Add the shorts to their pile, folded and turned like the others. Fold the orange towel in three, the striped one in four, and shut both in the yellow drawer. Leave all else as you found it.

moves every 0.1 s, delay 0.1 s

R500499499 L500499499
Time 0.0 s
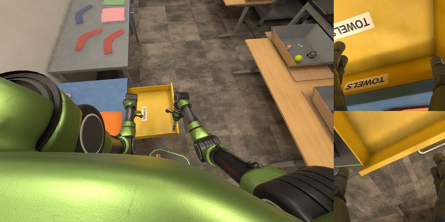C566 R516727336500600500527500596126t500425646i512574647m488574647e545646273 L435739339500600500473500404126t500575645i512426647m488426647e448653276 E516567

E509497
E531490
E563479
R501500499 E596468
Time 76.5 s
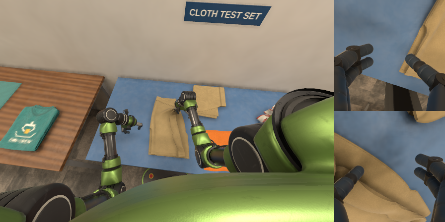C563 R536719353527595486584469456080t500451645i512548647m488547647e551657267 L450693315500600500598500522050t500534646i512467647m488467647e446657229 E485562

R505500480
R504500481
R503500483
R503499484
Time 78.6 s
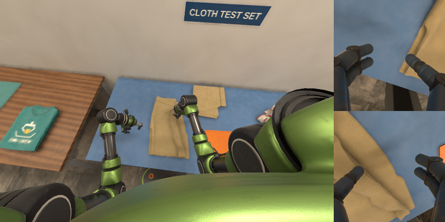C563 R533711342530595491591469472080t500451645i512548647m488547647e552657258 L450693315500600500598500522050t500534646i512467647m488467647e446657229 E485562

R472498494500490500500
R471498495500490500500
R471499495500490500500
R472500496500490500500
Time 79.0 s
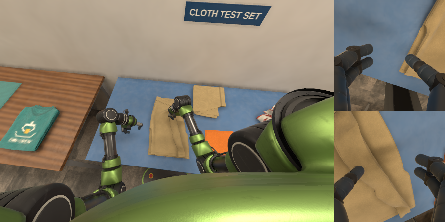C563 R524710341531595495593469483080t500451645i512548647m488547647e552657259 L450693315500600500598500522050t500534646i512467647m488467647e446657229 E485562

R473502497500490501500
R475505499500490501500
R476508499500490501500
R480511499500491500500
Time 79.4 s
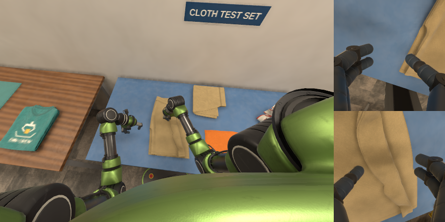C563 R515712340531595498595469494080t500451645i512548647m488547647e551657261 L450693315500600500598500522050t500534646i512467647m488467647e446657229 E485562

R485513499500492500500
R491514499500493500500
R496514500500495501500
R499515500500496501500
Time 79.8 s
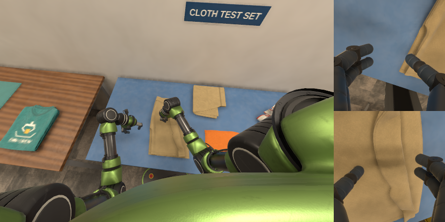C563 R511717340531595501595469502080t500451645i512548647m488547647e550657263 L450693315500600500598500522050t500534646i512467647m488467647e446657229 E485562

R500514500500497500500
R500510500500498500500
R500505500
hold
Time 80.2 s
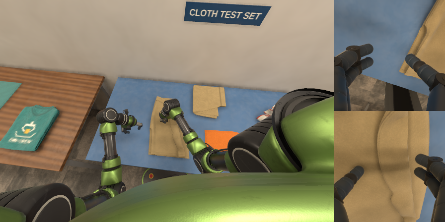C563 R511720341531595501595469504080t500451645i512548647m488547647e549657263 L450693315500600500598500522050t500534646i512467647m488467647e446657229 E485562

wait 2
R503500499
R505500500
R508500500
R510499500
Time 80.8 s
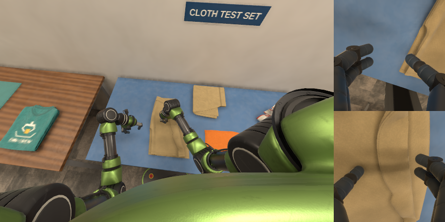C563 R512721341531595502595469504080t500451645i512548647m488547647e550657263 L450693315500600500598500522050t500534646i512467647m488467647e446657229 E485562

R512499500
R513499500
R514499500
R514499500
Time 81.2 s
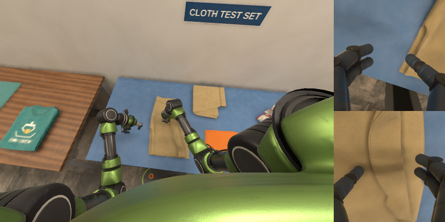C563 R516720341531595502595469504080t500451645i512548647m488547647e550657262 L450693315500600500598500522050t500534646i512467647m488467647e446657229 E485562

R515499500
R514500500
R515500500
R514499500
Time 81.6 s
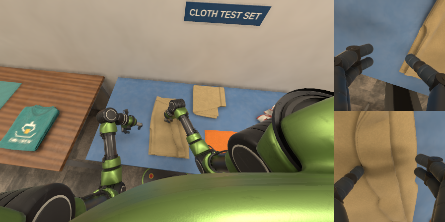C563 R520720341531595501595469504080t500451645i512548647m488547647e551657260 L450693315500600500598500522050t500534646i512467647m488467647e446657229 E485562

R513499500
R512499500
R510500500
R509500500
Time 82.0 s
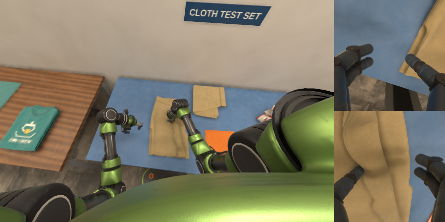C563 R524720341531595502595469504080t500451645i512548647m488547647e552657260 L450693315500600500598500522050t500534646i512467647m488467647e446657229 E485562

hold
R503499499
hold
hold
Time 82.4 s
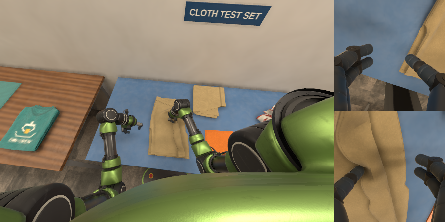C563 R526720342531595502595469504080t500451645i512548647m488547647e552657259 L450693315500600500598500522050t500534646i512467647m488467647e446657229 E485562

hold
R503500499
R506500499
R509500499
R510499499
R511499499
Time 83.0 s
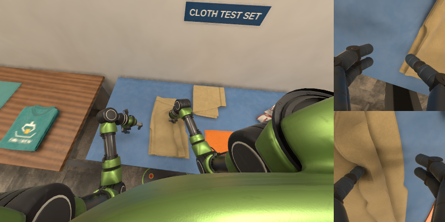C563 R528720342531595502595469504080t500451645i512548647m488547647e552657259 L450693315500600500598500522050t500534646i512467647m488467647e446657229 E485562

R512499499
R513500499500499500500
R514500500
R514500500
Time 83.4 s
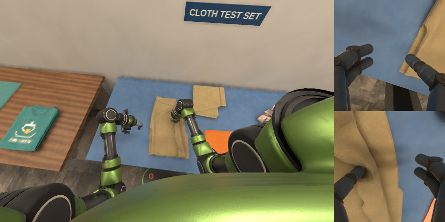C563 R532720341531595502595469505080t500451645i512548647m488547647e553657258 L450693315500600500598500522050t500534646i512467647m488467647e446657229 E485562

R514499500500500500500
R513499499
R512500499
R510500499
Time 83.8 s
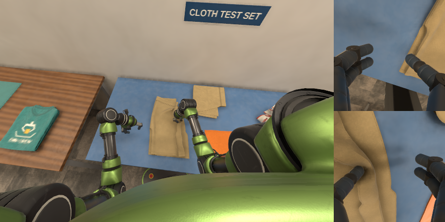C563 R536720342531595502595469505080t500451645i512548647m488547647e553657257 L450693315500600500598500522050t500534646i512467647m488467647e446657229 E485562

R509500499
hold
hold
hold
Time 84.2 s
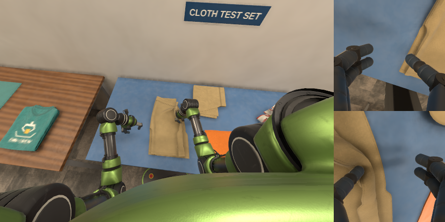C563 R539721342531595502595469505080t500451645i512548647m488547647e553657256 L450693315500600500598500522050t500534646i512467647m488467647e446657229 E485562

hold
R503499499
R505499499
R507499499
R509500499
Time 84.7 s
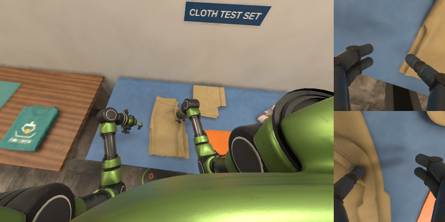C563 R540720342531595502595469505080t500451645i512548647m488547647e553657256 L450693315500600500598500522050t500534646i512467647m488467647e446657229 E485562

R510500500
R511500500
R512499500
R512499499
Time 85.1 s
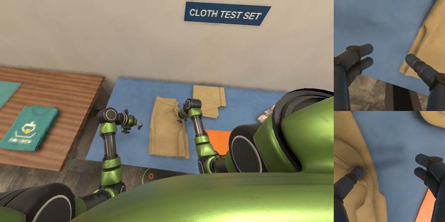C563 R544721342531595502595469505080t500451645i512548647m488547647e553657256 L450693315500600500598500522050t500534646i512467647m488467647e446657229 E485562

R513499499
R512500500
R511500500
R510500500500501500500
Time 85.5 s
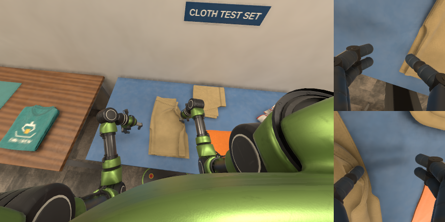C563 R547721342531595502595469505080t500451645i512548647m488547647e553657256 L450693315500600500598500522050t500534646i512467647m488467647e446657229 E485562

R509499500
R508499499
R506499499
hold
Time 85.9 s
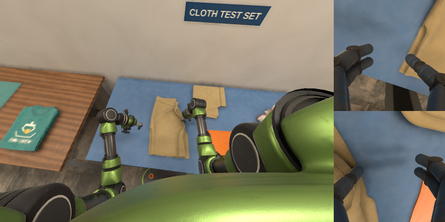C563 R550721342530595501595469504080t500451645i512548647m488547647e553657256 L450693315500600500598500522050t500534646i512467647m488467647e446657229 E485562

hold
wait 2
R507500500
R513500500
R517500500
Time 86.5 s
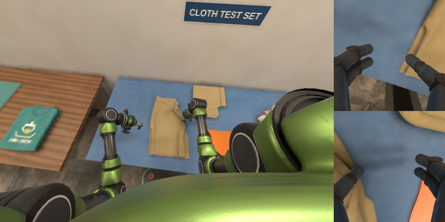C563 R551721342531595501595469504080t500451645i512548647m488547647e553657256 L450693315500600500598500522050t500534646i512467647m488467647e446657229 E485562

R517499499500499499500
R513494496
R509487492
R504480486500500500500
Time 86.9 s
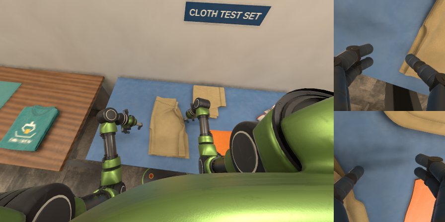C563 R556720342531595501595469505080t500451645i512548647m488547647e553657255 L450693315500600500598500522050t500534646i512467647m488467647e446657229 E485562

R501476481
R498479478500501500500
R496485477
R492490476500502500500
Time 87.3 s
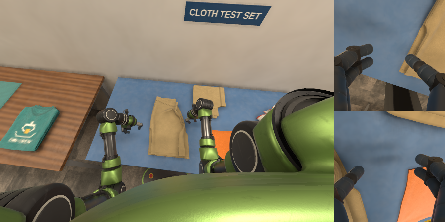C563 R557713336531595502595469505080t500451645i512548647m488547647e553657249 L450693315500600500598500522050t500534646i512467647m488467647e446657229 E485562

R489492476500502500500
R485494474500503500500
R482494473
R478495472500503500500
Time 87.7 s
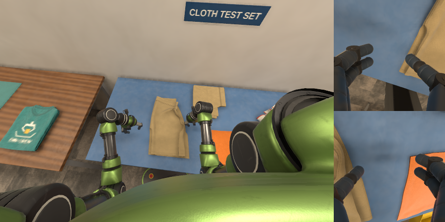C563 R553711328531595501595469502080t500451645i512548647m488547647e553656241 L450693315500600499598500522050t500534646i512467647m488467647e446657229 E485562

R476496471
R474497471500503500500
R474497471
R474498472500503501500
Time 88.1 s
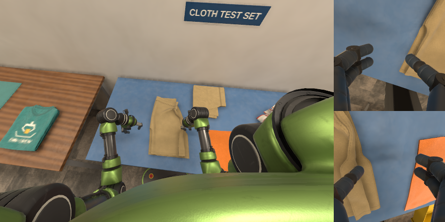C563 R545710319532595500595468500080t500451645i512548647m488547647e557654233 L450693315500600500598500522050t500534646i512467647m488467647e446657229 E485562

R475498473500503501500
R477499474500503501500
R478500474500503501500
R478503475500504500500
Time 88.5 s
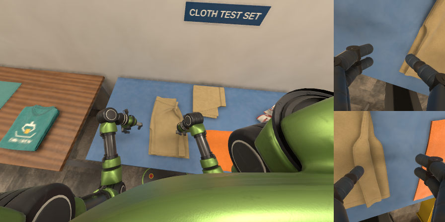C563 R537709311531595499595469497080t500451645i512548647m488547647e562653228 L450693315500600500598500522050t500534646i512467647m488467647e446657229 E485562

R477505475500504500500
R478507477500505500500
R481509479500504501500
R486510483500504501500
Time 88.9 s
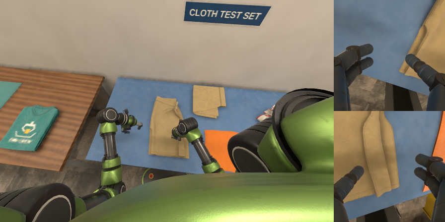C563 R530711303532595498594468492080t500451645i512548647m488547647e569651227 L450693315500600500598500522050t500534646i512467647m488467647e446657229 E485562

R490512486500504501500
R494514489
R497516491
R499517494
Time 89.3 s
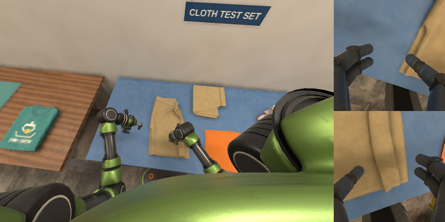C563 R526715299531595496594469488080t500451645i512548647m488547647e572651227 L450693315500600500598500522050t500534646i512467647m488467647e446657229 E485562

R500518496
R500513498
hold
R500502499
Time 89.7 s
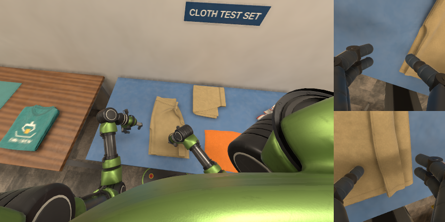C563 R526720298531595496594469488080t500451645i512548647m488547647e572650227 L450693315500600500598500522050t500534646i512467647m488467647e446657229 E485562

hold
hold
R503500499
R505500499
R508500498
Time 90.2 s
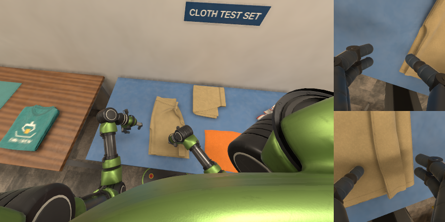C563 R526721298531595496594469488080t500451645i512548647m488547647e572650226 L450693315500600500598500522050t500534646i512467647m488467647e446657229 E485562

R510499498
R512499497
R513499497
R514500497
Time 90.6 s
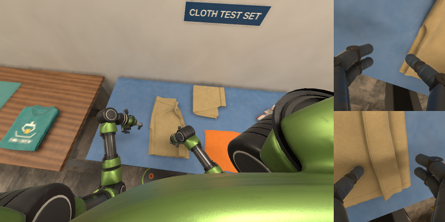C563 R530720297531595496594469488080t500451645i512548647m488547647e572649223 L450693315500600500598500522050t500534646i512467647m488467647e446657229 E485562

R515500497
R516500497
R516500497
R516500497
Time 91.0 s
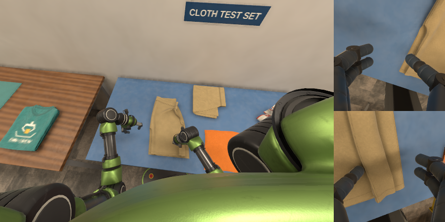C563 R534721297531595496594469488080t500451645i512548647m488547647e570648219 L450693315500600500598500522050t500534646i512467647m488467647e446657229 E485562

R515500498
R515500498
R514500498
R514500497
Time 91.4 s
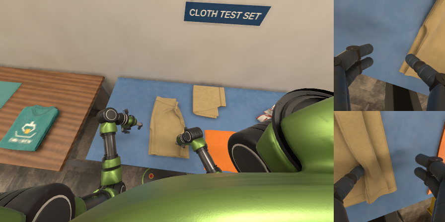C563 R539721296530595496594469488080t500451645i512548647m488547647e567647216 L450693315500600500598500522050t500534646i512467647m488467647e446657229 E485562

R513500497
R511500498
R509500499
R506500499
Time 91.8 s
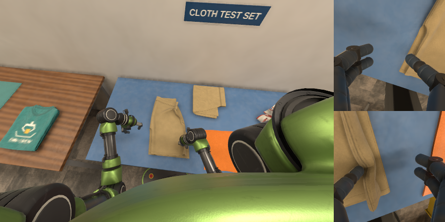C563 R543721296530595496594469488080t500451645i512548647m488547647e564646213 L450693315500600500598500522050t500534646i512467647m488467647e446657229 E485562

hold
hold
hold
R504500499
R508500498
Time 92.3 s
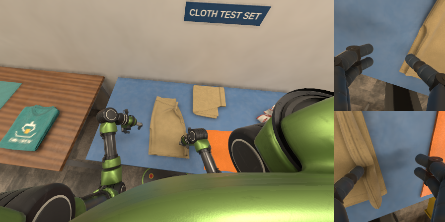C563 R544721295531595496594469488080t500451645i512548647m488547647e563646213 L450693315500600500598500522050t500534646i512467647m488467647e446657229 E485562

R512501498
R513501498
R514501498
R514501498
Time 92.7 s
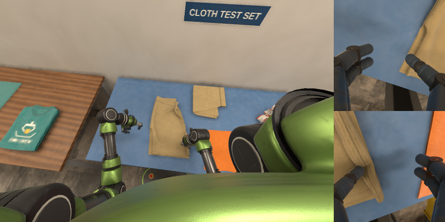C563 R548721295531595496594469488080t500451645i512548647m488547647e558646211 L450693315500600500598500522050t500534646i512467647m488467647e446657229 E485562

R511500498
hold
hold
hold
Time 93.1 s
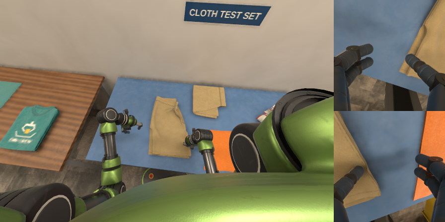C563 R551721295530595496594469488080t500451645i512548647m488547647e555645210 L450693315500600500598500522050t500534646i512467647m488467647e446657229 E485562

hold
R499491501t500501500i500499500
R499483503i500500499
R498475505t500505500i500496500m500497500
R497473506t500502500i500499500m500498499
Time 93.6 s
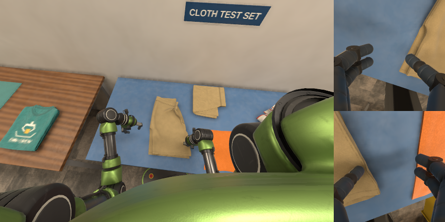C563 R551718295531595496594469488079t500451645i512547646m488547647e556645210 L450693315500600500598500522050t500534646i512467647m488467647e446657229 E485562

R496476509500500501500t500507500i500495500m500496499
R496480512500500502500t500501500i500499500m500501500
R495484517500500503500m500500501
R493486521500500504500m500500501
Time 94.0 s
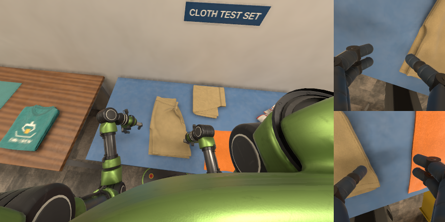C563 R550711299529596497595470488071t500456645i512544646m488545647e556647213 L450693315500600500598500522050t500534646i512467647m488467647e446657229 E485562

R490487527500500504500m500499500
R488488531500501504500t500501500i500499500m500498499
R486489537500501505500
R485490541501500505500m500500499
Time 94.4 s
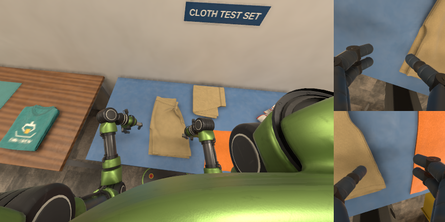C563 R546707307525597497596474488071t500455645i512544646m488544647e555651223 L450693315500600500598500522050t500534646i512467647m488467647e446657229 E485562

R484491544501500505500i500499500m500499500
R484492547501500505500t500501500
R483494548501500505500t500505500i500496500m500496500
R483495548501500506500t500502500i500498500m500498500
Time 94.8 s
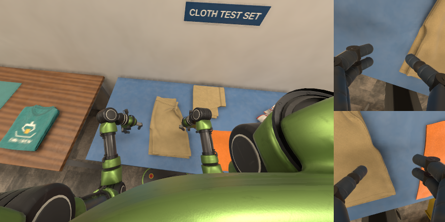C563 R541704322520598497597480487070t500456645i512543646m488543646e554656238 L450693315500600500598500522050t500534646i512467647m488467647e446657229 E485562

R483496547501500506500t500506500i500495500m500495500
R484497545501500505500t500501500i500499500m500499500
R485498544501500505500t500499500
R486499542501500505500t500499500i500499500
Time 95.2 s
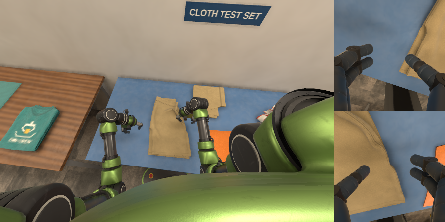C563 R536703337514599498598486487062t500461645i512540646m488539646e553657253 L450693315500600500598500522050t500534646i512467647m488467647e446657229 E485562

R486500542501500504500i500499500
R487500541501500504500m500499500
R487501540501500504500t500504500i500497500m500497500
R487501539501500504500t500501500i500499500m500500501
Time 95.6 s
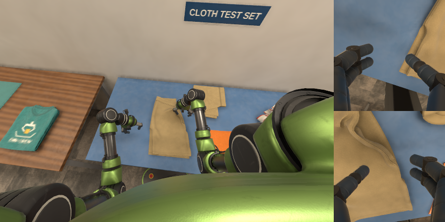C563 R531703351510600498599490487063t500459645i512539647m488540646e552657266 L450693315500600500598500522050t500534646i512467647m488467647e446657229 E485562

R488502537501500504500t500505500i500496500m500496500
R488502536501500504500t500501500i500499500m500499500
R489503534501500504500
R490504532t500501500i500499500
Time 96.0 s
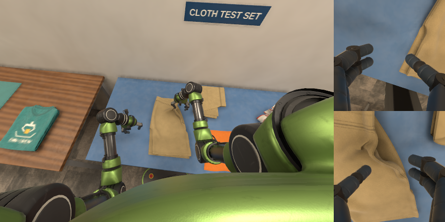C563 R527704364505600499599495487057t500463645i512537647m488537646e551655278 L450693315500600500598500522050t500534646i512467647m488467647e446657228 E485562

R491504530501500503500t500499500m500499500
R491504528501500503500t500501500
R492504525m500498500
R493503522501500502500
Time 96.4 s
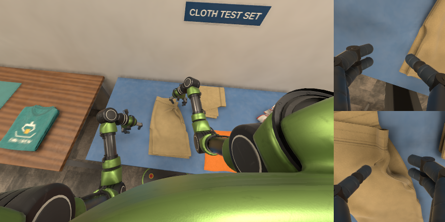C563 R524706374502600499599498487056t500463645i512536647m488537647e550652287 L450693315500600500598500522050t500534646i512467647m488467647e446657228 E485562

R496502514
hold
hold
hold
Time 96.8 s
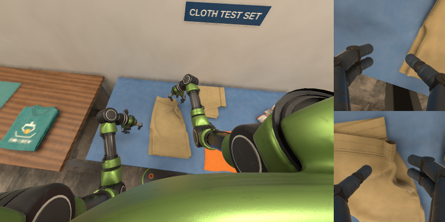C563 R523707379501600500599499487055t500464645i512536647m488536647e549651290 L450693315500600500598500522050t500534646i512467647m488467647e446657228 E485562

R500499499
hold
R500501499
R500504499500501501500
R500508499500502501500
R500511499500503500500
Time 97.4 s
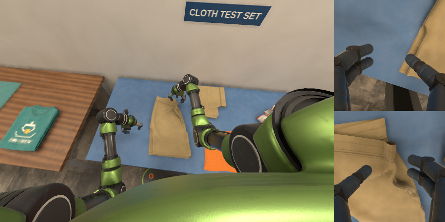C563 R523708379500600500599500487055t500464645i512536647m488536647e549651290 L450693315500600500598500522050t500534646i512467647m488467647e446657228 E485562

R500513499500504500500
R500515499500504500500
R500516499500504500500
R501517499501504500500
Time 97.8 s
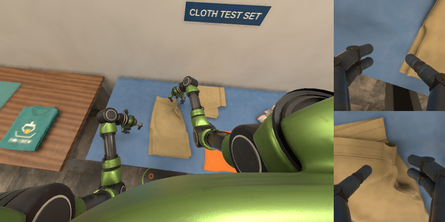C563 R523712379500600499598500483055t500464645i512536647m488536647e549651290 L450693315500600500598500522050t500534646i512467647m488467647e446657228 E485562

R501517499501504500500
R501517499500504500500
R500516500500504500500
R500515500500504500500
